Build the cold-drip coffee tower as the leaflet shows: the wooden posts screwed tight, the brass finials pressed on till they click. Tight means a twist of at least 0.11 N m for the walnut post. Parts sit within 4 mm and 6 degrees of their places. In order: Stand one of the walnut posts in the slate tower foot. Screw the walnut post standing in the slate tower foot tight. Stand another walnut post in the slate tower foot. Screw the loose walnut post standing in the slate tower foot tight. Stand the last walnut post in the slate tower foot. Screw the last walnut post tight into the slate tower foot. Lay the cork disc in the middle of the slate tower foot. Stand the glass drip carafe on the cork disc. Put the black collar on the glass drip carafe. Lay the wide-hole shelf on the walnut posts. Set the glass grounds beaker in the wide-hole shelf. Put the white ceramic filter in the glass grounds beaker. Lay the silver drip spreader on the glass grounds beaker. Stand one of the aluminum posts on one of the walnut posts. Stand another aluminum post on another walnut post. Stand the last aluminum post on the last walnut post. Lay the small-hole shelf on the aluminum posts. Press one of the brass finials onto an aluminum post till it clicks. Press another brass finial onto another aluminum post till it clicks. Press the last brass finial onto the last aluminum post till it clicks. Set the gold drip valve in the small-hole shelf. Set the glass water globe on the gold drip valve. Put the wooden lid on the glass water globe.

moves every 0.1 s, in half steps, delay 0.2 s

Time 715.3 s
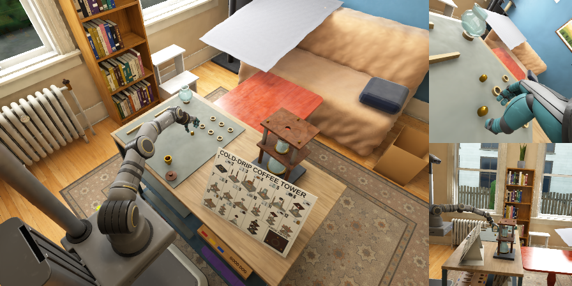C549 R462750496500600500565500576040t513513605i517565605m503566605e430685404

hold
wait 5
R507504518
R507506520
hold
R507506518
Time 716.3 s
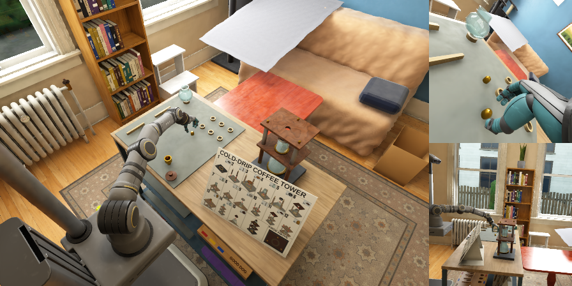C549 R462750497500600501564500577040t513513605i517565605m503566605e431687404

hold
hold
hold
R509518516502500500500
R513530519
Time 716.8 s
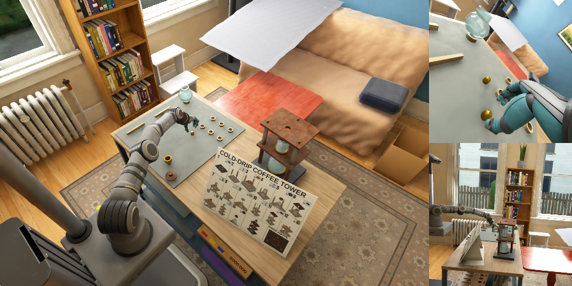C549 R462751498500600500564500577040t513513605i517565605m503566605e432688404

R515544519
R513550519502498500500
R507546514
R503540512
R578586456484520499500
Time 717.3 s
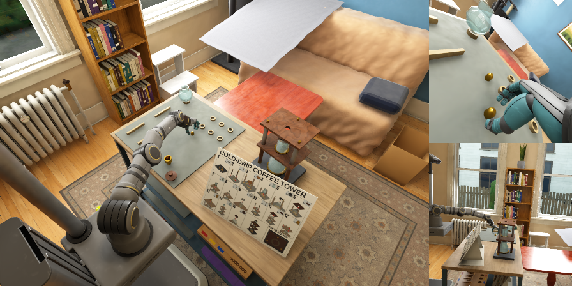C549 R463757498500600502564499577040t513513605i517565605m503566605e434693403

R499518514500500500500
R574562468484518499500
R466500542506488500500t493500500
R557558481488512499500t496500500
R462500544508488500500t493501500m500500501
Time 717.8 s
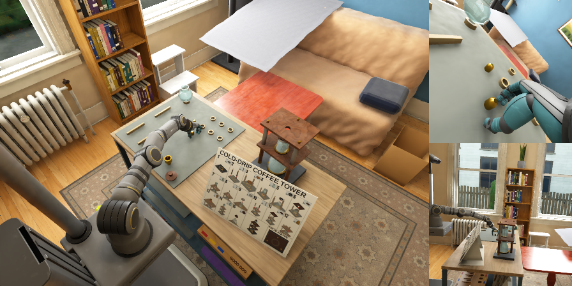C549 R468761494500600499567501574040t517512604i518564605m503566605e436695403

R557558479488514499500
R460500544506488500500t493501500i500502501
R557558479486514499500t498501500
R460500544506488500500m500502501
R557558479486514499500
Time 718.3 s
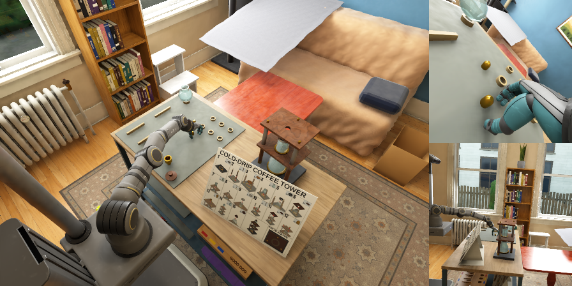C549 R466761495500600500566500575040t510513604i518566605m503565605e435694403

R460500542506488500500e445456513
R557558479486514499500e496504498
R460500542506488502500t498502500i498501501m500502501
R557558479486514499500
R460500544506488502500
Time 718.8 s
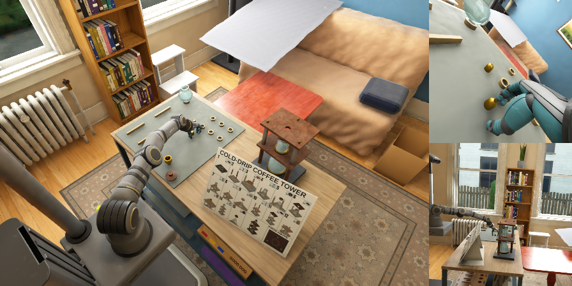C549 R468760494501600500567500574041t512512604i519566605m504565605e435695403

R557558479486514499500t501500500
R460502542504488502500
R557558477486514501500t502500500
R460502542504488502500i499501500
R557558477486514501500m500501500
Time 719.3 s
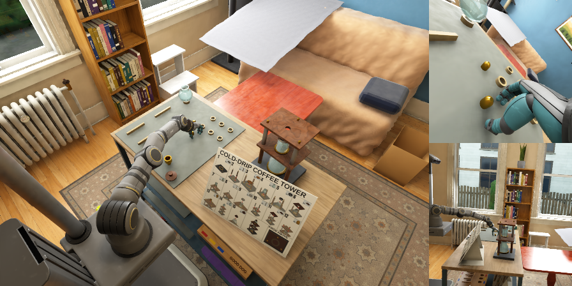C549 R466760495501600501566499575040t512513604i517566606m504566606e434695403

R460502540504488502500
R555558477486514501500
R458500542504488502500t497501500
R555558479486514499500
R460500542504488502500t497501501i499501500
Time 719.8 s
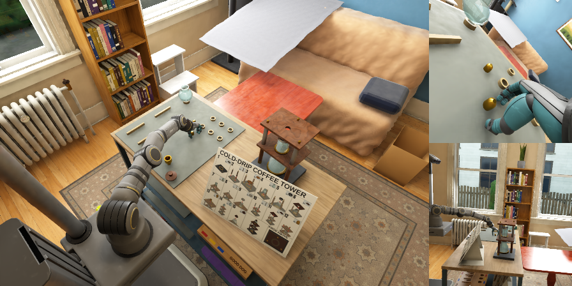C549 R468760494500600500567500574041t515513604i518566605m504566605e435695403

R557558477486514499500m499500500
R460500542504488502500t495501500
R557558479486514499500
R460502544508486500500i500499500
R557558479488514499500t496500500m500499501
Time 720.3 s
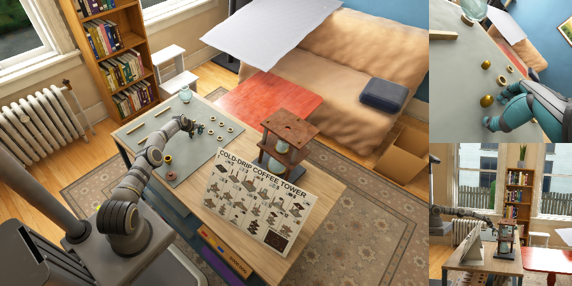C549 R466760495500600500566500575040t513513605i517566605m503566605e435695403

R458500544506486500500t494501500m501500501
R555554479486514499500
R469486551506488500500
R484472541504494500500
R467458548t498501500
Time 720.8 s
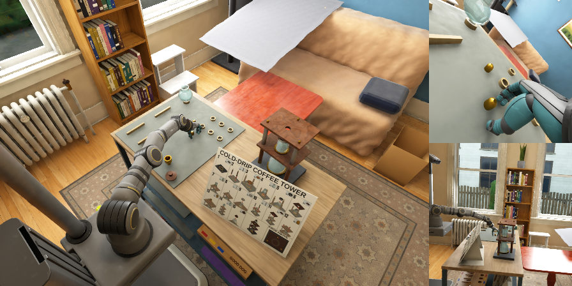C549 R468760494500600499567501574040t512512605i518565605m504565605e436695403

R489452525500496500500t502500500e445420513
R500450508t503500500e445406511
R502454500e440402505
R502462498
R502476498498502500500
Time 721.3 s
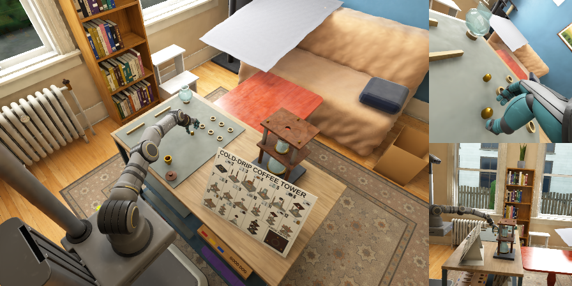C549 R463751497500600501564499577040t512513605i518566605m504566606e431686404

hold
hold
R503502510
hold
hold
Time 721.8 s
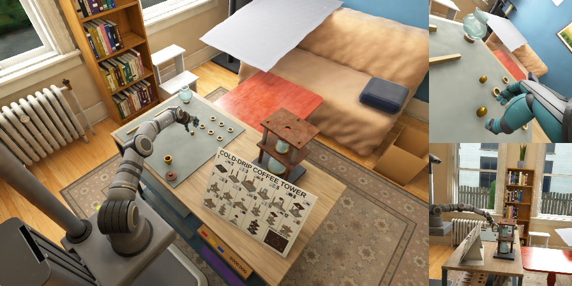C549 R463747495500600500564500576040t512513605i518566605m504566606e428681404

hold
hold
R504504508
hold
R504504508
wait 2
R503494490502498504500
R498484468505496510500
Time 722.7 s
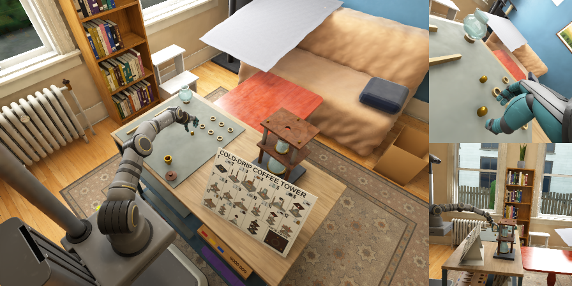C549 R463747495500600500564500576040t512513605i518566605m504566606e427680404

R489468435511494517500
R481458407515490523500
R474450387519490527500
R470446376519488529500
R468444376519488529500
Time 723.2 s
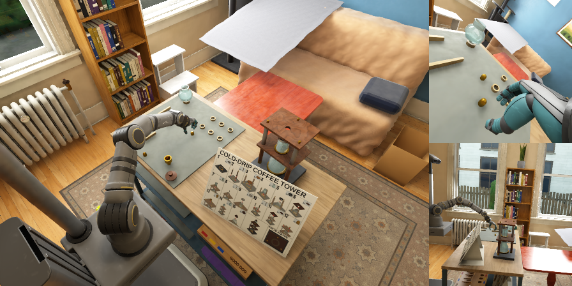C549 R460741482489599508561500579040t512513605i518566605m504566606e427656398

R472442382519486527500
R476444391517486527500
R479446401515488525500
R482454419513490521500
R489466441509492516500
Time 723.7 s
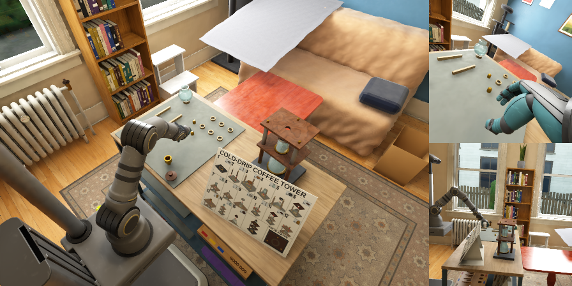C549 R454730459470593519555501583040t512513605i518565605m504566606e449635374

R496480468
R501490486504496508500
R502498498
hold
hold
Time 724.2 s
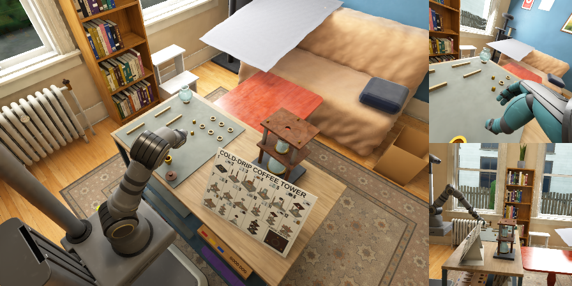C549 R451725451463590522552500586040t512513605i518565605m504566606e457633362

hold
B502500499
B512501496
B525502493
R505504510 B534503490
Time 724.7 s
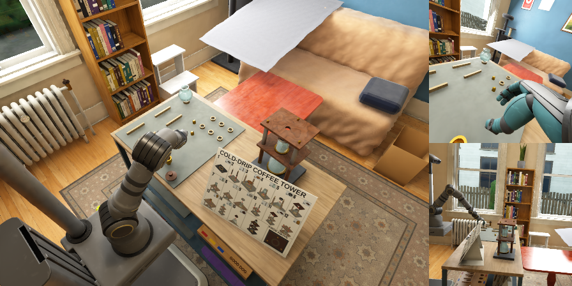C549 R452725451462590523552500585040t512513605i518565605m504566606e459633363

B533503492
B522502494
hold
R487496487
hold
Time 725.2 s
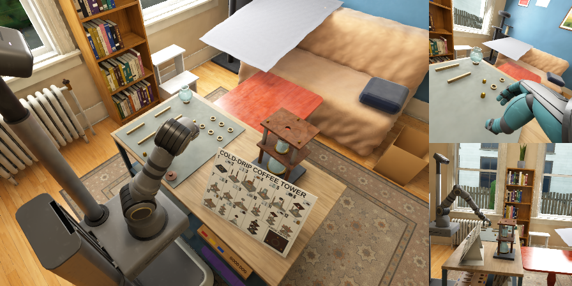C549 R463725462462590523554501584040t512513605i518565605m504566606e466631369

hold
hold
hold
R487500513 B500500500
R471498529
